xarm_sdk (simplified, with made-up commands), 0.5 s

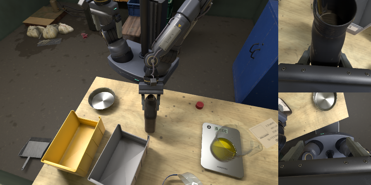R 308 26 385, 0 0 -100, 0 -100 0, 110. L 406 298 115, 51 29 -81, 50 -87 1, 56. Camera 767 495 770, -50 -36 -79, -54 84 -4
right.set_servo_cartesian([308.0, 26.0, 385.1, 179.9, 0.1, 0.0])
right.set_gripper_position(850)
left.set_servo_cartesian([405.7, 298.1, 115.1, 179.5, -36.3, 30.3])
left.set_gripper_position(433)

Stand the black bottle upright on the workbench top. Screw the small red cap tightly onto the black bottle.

right.set_servo_cartesian([307.9, 25.8, 385.1, 180.0, 0.0, 0.0])
left.set_servo_cartesian([405.6, 298.0, 115.5, 179.8, -36.2, 30.1])
left.set_gripper_position(711)
